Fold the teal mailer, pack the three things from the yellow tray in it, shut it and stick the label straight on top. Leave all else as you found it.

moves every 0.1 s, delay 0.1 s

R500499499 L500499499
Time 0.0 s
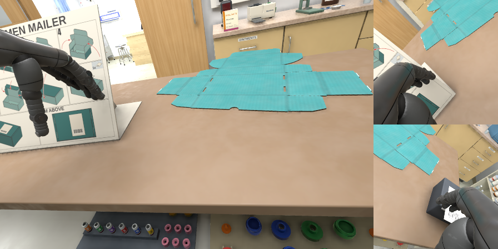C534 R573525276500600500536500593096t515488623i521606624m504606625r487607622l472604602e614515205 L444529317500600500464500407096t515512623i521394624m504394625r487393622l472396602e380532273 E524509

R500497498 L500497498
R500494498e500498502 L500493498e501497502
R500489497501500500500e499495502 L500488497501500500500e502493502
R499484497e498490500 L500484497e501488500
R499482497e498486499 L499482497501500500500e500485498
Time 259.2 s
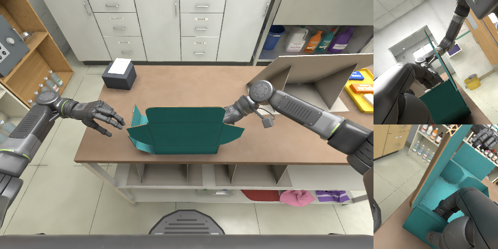C555 R528641332487598485402485487005t513536625i523556625m506555623r490544556l478542551e608588288 L439627330571567479433574507080t515502625i523407626m506407625r490460566l479461560e393602271 E500555

L524502499499500494500t500504500i500496500m500494500
L528497499499500492500m500495500e511509501
L533497500499500491500t500504500i500496500m500495500e514510502
L536496500500500491500e516511502
L538495500500500493500t500499500i500501500m500499500
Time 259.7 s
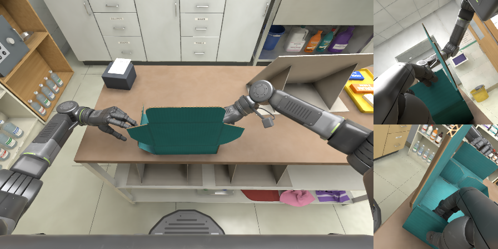C555 R528641332487598485402485487005t513536625i523556625m506555623r490544556l478542551e607588289 L451631331579557478442582505089t515505625i524401626m507401625r490460566l479461560e400607273 E500555

L537493500500500495500i500502500
L532493499t500496500i500504500m500504500
L524494499500500500500t500492501m500504500l500500499
L517496499500500502500t500483502i500507501m500509500r500500497l500500497
L513497500500500502500t500486501i500506501
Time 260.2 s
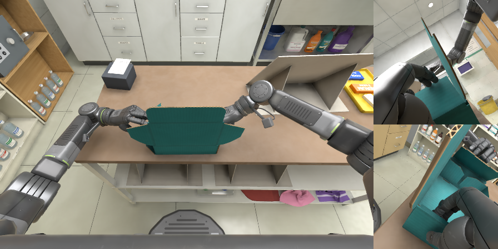C555 R528641332487598485402485487005t513536625i523556625m506555623r490544555l478542551e607588288 L468629331583551477449586505082t515501625i524404626m507404625r490460566l479461559e407612273 E500555

Rt500520492 L511498500501500503500t500492500r500500497l501500497
Rt501523490i499488495m499493496 L510500499501500505500t500502499i500500499m499500500r500499498l500499498
Rt501526489i498487494m499492495 L510502499501500508500t499502499i500500499m500501500l500499499
Rt502528488i498485494m499491495 L509503499501500511500t499500499i500501499r500499500
Ri497486494 L508502499502499513500t499496500i500502500m500502500l501500501
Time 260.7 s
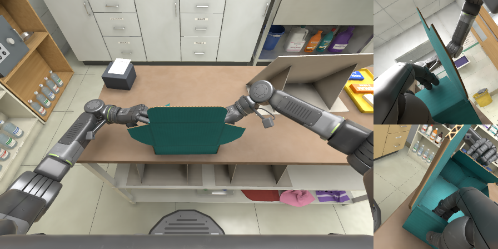C555 R528641332486598485402485487005t513536624i523556625m506555623r490544555l478542551e607588288 L474629331578558477442581506070t516494625i524410626m506410625r490459562l478460555e407612273 E500555

L507503498502499516500t499495500m500502500e488491502
L506505498502500518500e488489505
L505506498502500518500e490489506
L504507498502500517500t499495500i500503500m500503500
L502506499502500515500t499495500
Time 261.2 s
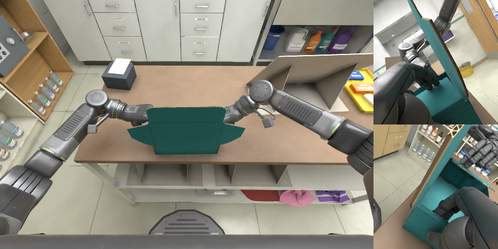C555 R528641332487598485402485487004t513536624i522556625m505554623r490544555l478542551e607588288 L476632331558579480421561508066t516493625i523412626m506411625r490459562l479460556e402607275 E500555

L501506499502500513500t499495500i500503500m500504500
L499506499501500509500t499495500i500503500m500505500
L498505499500500505500m500505499
L497504499500500501500t500496499i500503499m500505499
L496504499500501498500
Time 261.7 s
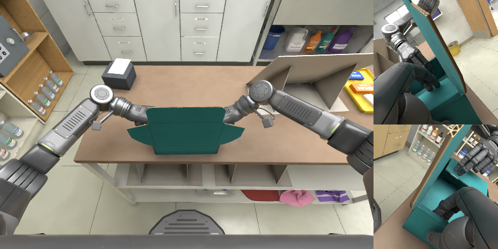C555 R528641332487598485402485487004t513536624i522556625m505554623r490544555l478542551e607588288 L476636331542589481411544509057t515487625i523416626m506414625r490459562l479460556e400604278 E500555

Rt500521492i499490496m501495498 L495504499500501496500t500495500i500504500m500506500
L495503499500501495500t500495500i500504500m500507500
Rt500522491 L494503500499501493500i500504500
Rt500525490i498488495m499493497 L496503500499501494500t499495500i500504500m500505500
Rt501528488i498487494m499492496 L498502499500500497500t499495500i500504500m500505500
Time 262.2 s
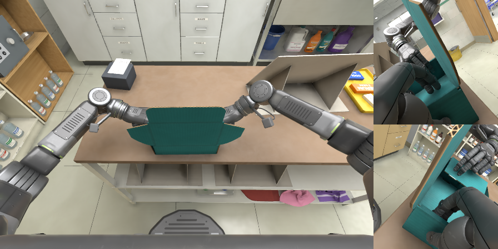C555 R528641332487598485402485487005t513536624i523556625m507555623r490544555l478542551e607588288 L474637331548586480414550510048t516483624i523420625m507419625r490459562l479460556e401606276 E500555

Rt501529487i498486494 Lt499495499i500504500
Lt499494499i500504500m500504500
Lt500493499i500504500m500504499
hold
hold
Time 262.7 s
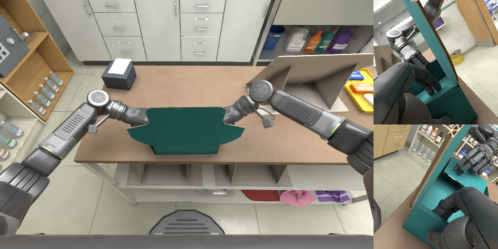C555 R528641332487598485402485487004t513536624i523556625m507555623r490544555l478542551e607588288 L473638331550584480415552510043t516481624i524424626m507423625r490459562l479460556e401606276 E500555

hold
L503499498501500507500
L505499498502500515500
L505498498502500519500t499493499i500504499m500503500
Rt501525489i498487495m499493496 L503498499502499519500
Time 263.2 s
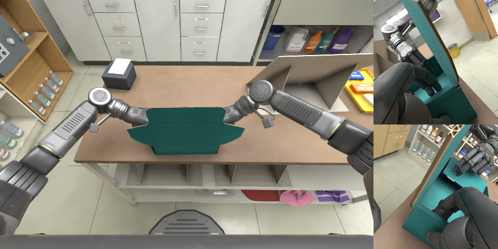C555 R528641332487598485402485487004t513536624i523556625m507555623r490544555l478542551e607588288 L474638331541589481410543511041t516480624i524425626m507424625r490459562l479460556e400604277 E500555

Rt501527489m499492496 L502498499502500516500
Rt502528488i497486494m499491495 L501498499502500513500t500494499i499503500m500502500
Ri496485494 L500499499501500507500m499502500
Li500503500m499503500
Rt501525490i498487495m499493496 L499500499500500495500
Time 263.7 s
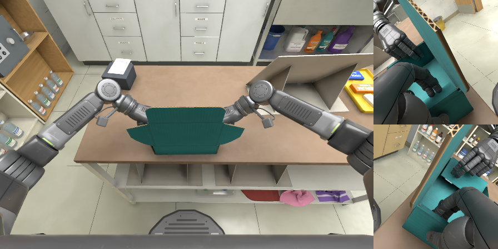C555 R528641332487598485402485487004t513536624i523556625m506555623r490544555l478542551e607588288 L473638331517597484402519511035t515477624i523427625m507426625r490459562l479460556e399600281 E500555

Rt500520492i499490496m500495497 L498500500499500489500t501496500i500504500m500504500
L497502500498500487500t501494499m500503499
Rt501522492i499489496m500494497 L497502500498500488500t501493499i499504499m500504499
Rt500520493i499490496m499495498 L498505499499500492500t500493499i499505499m500504499r500500499l500500499
L499507499t500493499
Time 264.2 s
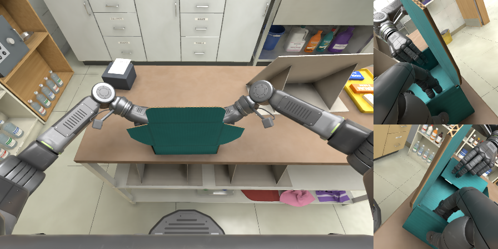C555 R528641332487598485402485487005t513536624i523556626m507555623r490544555l478542551e607588288 L473639331532593482407534510031t516475623i523429625m506429625r490459562l479460556e400603279 E500555

Rt501523491i498488495m499493497 L500509499i500505499
Rt501526489i498486494m499492495 L500511499m500503499
Rt502528488i497485494m499490495 L500511499500500503500t499494499
L500511499500500507500t499493499m500503500e499497503
L500510498499500508500e498495504
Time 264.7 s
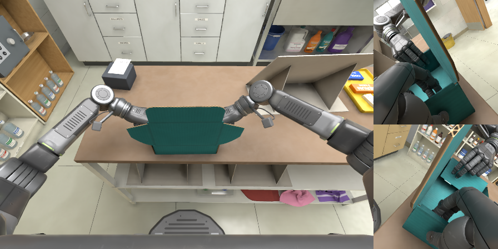C555 R528641333486598485402485487004t513536624i524556625m505555623r490544555l478542551e607588289 L473640332534593483407536512028t516474624i524430625m506431624r490458560l479460555e400603279 E500555

L500510498499499508500
L501510498499499508500
Rt501521492i499489496m501494497 L501509498499499509500m500502499
Rt501520493i499490496 L500509498499500509500t499491498i500505500m500504499
Rt501523491i499488495m500493496 L500508498499500508500t500490498m500504499
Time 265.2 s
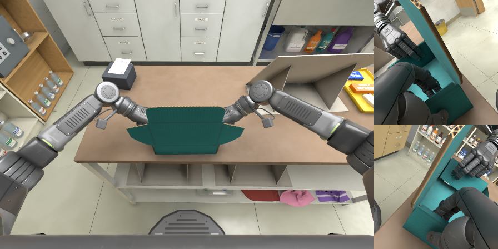C555 R528641332487598485402485487005t513536624i522556626m505555623r490544555l478542551e607588289 L473640332520597485403521512024t517472624i523432624m506433624r490458558l479460555e399600281 E500555

Rt502526489i498487494m499492496 L501508498499500508500t500490497i499505499m500504499
Rt502528487i498485493m499491495 L501508498499500508500t500488497i499506499m500505499r500501502
Ri498485494 L501507498499500505500t500487497i499507499
Rt502528488 Lt500487496i499507498m500505499l500500499
Lt500485496i499508498m499506499
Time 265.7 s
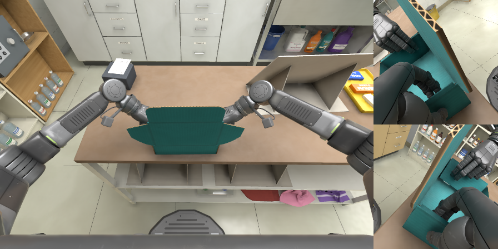C555 R528641332487598485402485487004t513536624i523556625m506555623r490544555l478542551e607588289 L473641332507599486401509512018t517469623i523435625m506437624r490458558l479460555e400598284 E500555

Lt500483495i499508498m499506498r499500502
Lt500482494i499509498m500506498
Lt500481493m500506497r500500501l500499499
Lt501480493i499509497m500507497
Lt501479493i499510497
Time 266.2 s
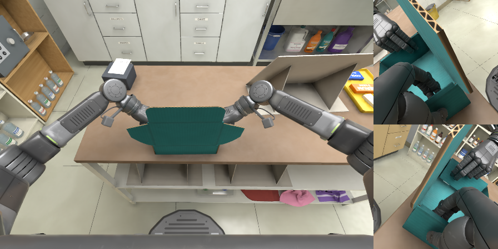C555 R528641332487598485402485487004t513536624i523556626m506555623r490544555l478542551e607588289 L473641332507599486401508512016t517468623i523437625m506438624r490458558l478460554e400598284 E500555

Lt501478492r500500501
L499505498499500497500t501477491m499508497l501500499
L497502498498500492500t501476491i498511496
L496499498497500488500t501475490r500501500
L495497499497500486500
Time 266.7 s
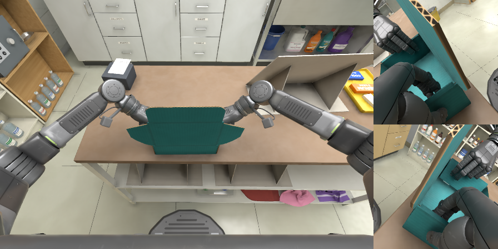C555 R528641332486598485402485487004t513536624i523556626m506555623r490544555l478542551e607588289 L473641332511598486402513512015t517468623i524437625m506438624r490457558l478459553e400599283 E500555

L494496499498500486500t502472488i498514495m500510496r500501499
Rt502525490i498486494m500492496 L494494499498499485500t502471488i498515495m500511496l500499499
Rt502528488i497485493m500491495 L496496499498499488500t502470487i498516494r500500499
Ri497484493 L499501499t502469486i498517494m500513494
L501506500t502468485i498518493m500514493
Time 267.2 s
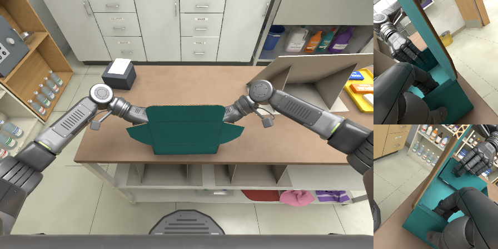C555 R527641332486598485402484487004t513536624i523556625m507555623r490544555l478542551e607588289 L472639331533593483407535511013t517467623i523437625m506439625r490457557l478458552e399602278 E500555

Rt502527488 L503508500499500499500
L503509499499500501500
L502508499499500504500
L503508499499500507500
L503508499498500508500
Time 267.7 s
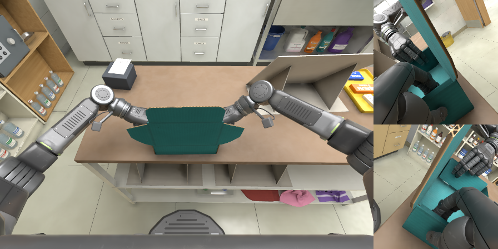C555 R528641333487598485402485487004t513536624i524556625m507555623r490544555l478542551e607588289 L472640332532593484407534512012t517467623i523438625m507440624r490456556l478458551e400603279 E500555

L503508499499500508500
L503508499499500508500
L503507498499499508500t502469486i498515495r500500501l500500499
L504507498499499509500
L504507499499500508500
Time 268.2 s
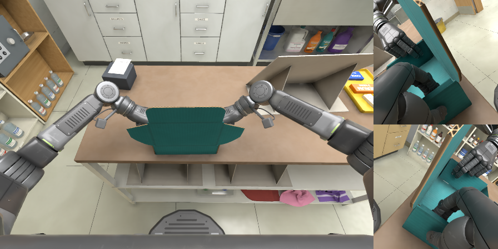C555 R528641332487598485402485488004t513536624i524556625m507555623r490544555l478542551e607588289 L472641332518597485403520512009t517465623i523440624m507442623r490456555l478458551e399600281 E500555

L504507499500500508500
L504507499500500507500
hold
hold
hold
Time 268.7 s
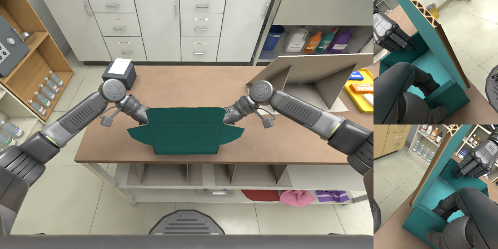C555 R528641332487598485402485488004t514536624i524556625m507555623r490544555l478542551e607588289 L472641332507599486401508512007t517464623i523442624m507444623r490456555l478458550e400599284 E500555

Lt501477490i498509496m499506497
Lt500484494i499506498m499503499
L502508498t500488496i499503499m499501500
L502510498t499491497i500502499m499500500
L502511498499501499500t499493499i500501500
L501513498t499494499i500501500m500499501
Rt503528488 L501514498t499494499
L500515498498500500500t499494499i500500501m500498501l501500501
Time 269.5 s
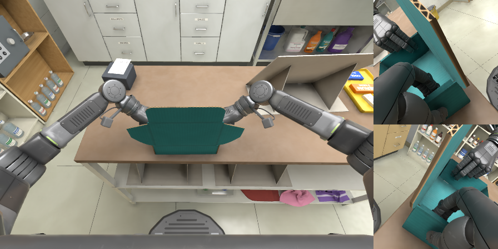C555 R528641333486598485402485488004t514536624i524556625m507555623r490544555l478542551e607588289 L473642332508599487401510513011t517467624i523441624m506442624r490457554l478458550e400599284 E500555

L500515497t499495498r499501503l501500502
L499515497t498494498r499501504
Lt498494498i500500499r499501505l501501502
Lr500501506
Lt499495499l501501502
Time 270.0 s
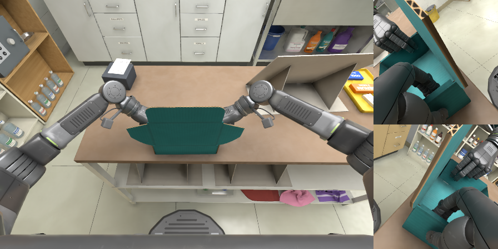C555 R528641333486598485402485487004t514536624i524556625m507555623r490544555l478542551e607588289 L473642333508599488401510513014t517469624i523439625m506441624r490458553l478459552e400599283 E500555

hold
Lr500501507
Lm500499500
hold
hold
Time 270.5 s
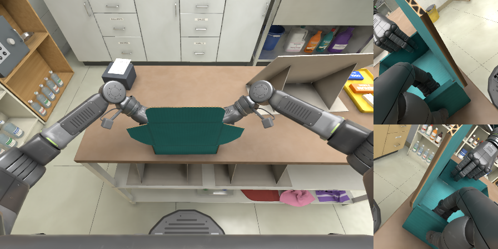C555 R528641333486598485402485487004t514536624i524556625m507555623r490544555l478542551e607588289 L473642332508599488401510513015t517469624i523439625m506440624r490458554l479460554e400599283 E500555

hold
Lt499487496i499504499m500504498l500500501
Lt501475491i498510497m500509496
Lt502465485i498514495m500513494r499500504l500500499
Li498514495r499500503l500499498
L499511497t502466484
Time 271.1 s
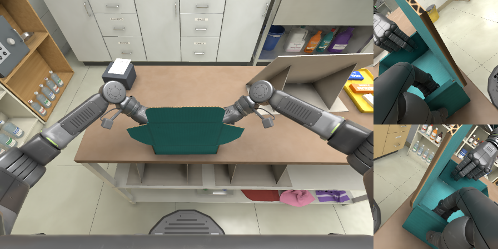C555 R528641333486598485402485487004t514536624i524556625m507555623r490544555l478542551e607588289 L473642332508599488401510513010t517468624i523441624m506444623r490457554l478460554e400599283 E500555

L499510497m499510495r500500502l500499498
L499509497
L499508497496499501500
L500507497
L500505497
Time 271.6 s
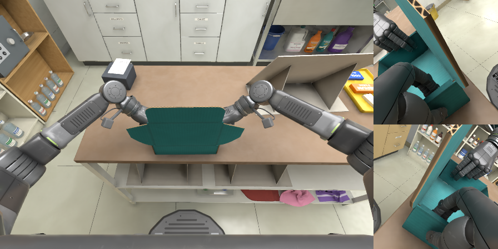C555 R528641332486598485402485487004t514536624i524556625m507555623r490544555l478542551e607588289 L472642332506599488401508513009t517467624i523442624m507444623r490457554l478458552e400599283 E500555

L500504497
L500503498
hold
hold
hold
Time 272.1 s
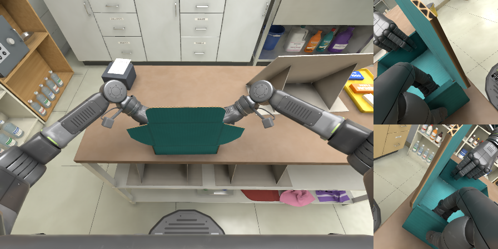C555 R528641332487598485402485487004t514536624i524556625m507555623r490544555l478542551e607588289 L473642332506599487401508513008t516467624i522443624m506446622r490457554l478458552e400599283 E500555

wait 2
L499502498499499499500
L499501498501499499500
L499500497502499498500t503467484l501500499
L499499497503499497500m499507496
L499499498504498496500m499506497r500500501e492499493
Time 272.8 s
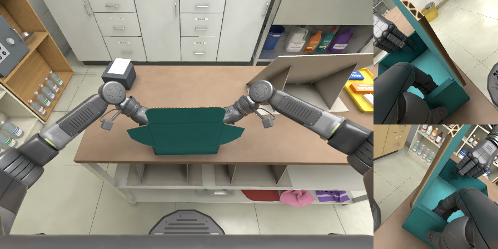C555 R528641332487598485402485487004t514536624i524556625m507555623r490544555l478542551e607588288 L472642331507599491401508513004t517466624i522446623m506448621r490456555l478458551e399599282 E500555

L499499499504498495500i499509496m499505498
Rt503521492i497487495m499495498 L499499499504499495500
Rt502520493i497488495 L499500499504499495500
Rt503523491i497486494m499494497 L499500499504499495500t501469485m500506497
Rt502520492i498488495m499495497 L499499499503498495500
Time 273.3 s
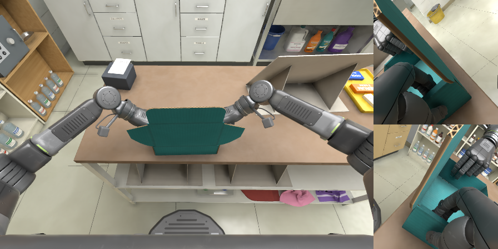C555 R528641332487598485402485487005t514536625i523556625m506555623r490544555l478542551e607588288 L472642331513599499402513513004t518465623i523445624m505447622r490456556l478458551e396599278 E500555

hold
L500499500501499498500m500507496
Rt503522492i497487495m500494498
Rt503525490i497486494m500493497
Rt503527489i497485494m500492496
Rt502521492i498488495m499495497
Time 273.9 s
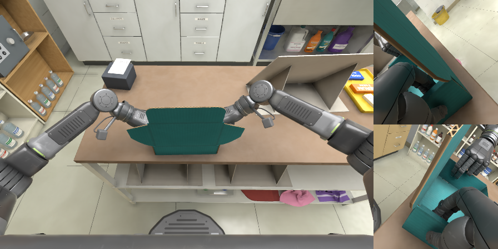C555 R528641332486598485402485487005t514536624i523556625m507555623r490544555l478542551e607588288 L472642332517599502402516512004t518464623i523445624m507446622r490456556l478458551e395600276 E500555

hold
hold
L500499499501500497500t499474489i499507497m499505497
L499500499503499495500t498478491i499506498m499503498
Rt502522492m500494497 L499500499504499494500t498480492i499505498m499502498
Rt502521492 L499500498504499494500t497482493i499504498
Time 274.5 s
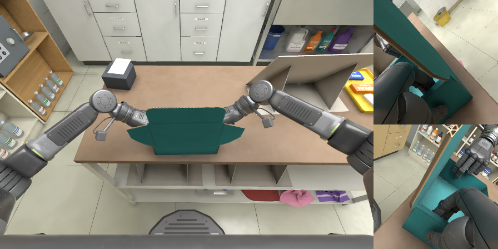C555 R528641332487598485402485487005t514536624i523556625m506555623r490544555l478542551e607588288 L472642332520598503403519512004t518464623i523444624m506446623r490456556l478458551e394600275 E500555

Rt502523491i498487494 L499501499503499494500t497484494m500503498
Rt503526489i497486493m500492496 L499502499501499495500t497485495m500503499
Rt503529488i497484493 L500504499497500497500t498486495i499504499
L500505498494501499500m500503499
Rt503526489i498486494m499493496 L500507498493502501500t498486495
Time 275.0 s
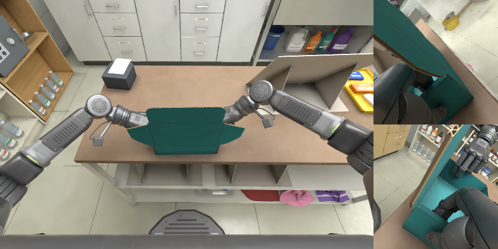C555 R528641332486598485402485487004t514536624i523556625m507555623r490544555l478542551e607588289 L472642332528596507404527512006t517464623i523443624m506445623r490456556l478458551e393602272 E500555

Rt503528488i497484493m499492496 L500508498492502501500
L500509498492502501500t499486495
Ri496484493 L500511498491502501500
Ri495483493 L500512497490502502500t502485495i500503499m500501499
L500513497489501502500t502485495
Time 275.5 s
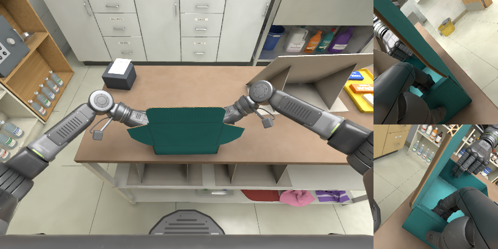C555 R528641333487598485402485488004t514536625i524556625m507555623r490544555l478542551e607588289 L472642332527596497405528513006t515465624i522443624m506445623r490456555l478458550e395602275 E500555

Ri498485493 L500514497489501502500
L500515497489502502500
hold
L499515496
hold
